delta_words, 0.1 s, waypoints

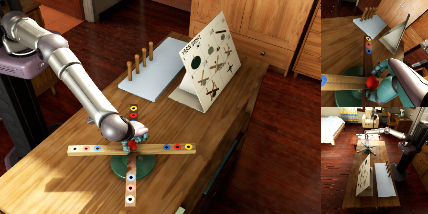R -87 875 713, 0 100 0, 42 0 91, 43, tips 15 18 124, 24 76 126, 6 76 125, -10 40 66, -21 39 59. Camera 979, 1 69 72, 100 -2 0

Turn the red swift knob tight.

R right 0 tipaway 0 close 2t500503500i500497500m500497500r500500500l500500500
